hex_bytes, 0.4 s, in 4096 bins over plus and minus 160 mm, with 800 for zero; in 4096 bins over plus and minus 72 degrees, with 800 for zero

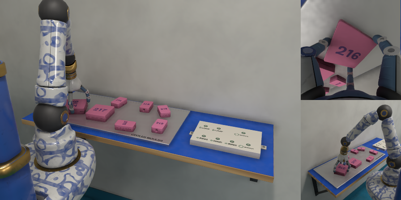R -368 549 1223, -1 98 19, -4 -19 98, 113, tips 0 -60 147, 60 32 148, -59 30 148. Base. Camera 584, 0 40 92, 100 0 0

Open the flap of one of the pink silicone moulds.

7FA80D79779B8048004F4800800800800800800800800800800800800
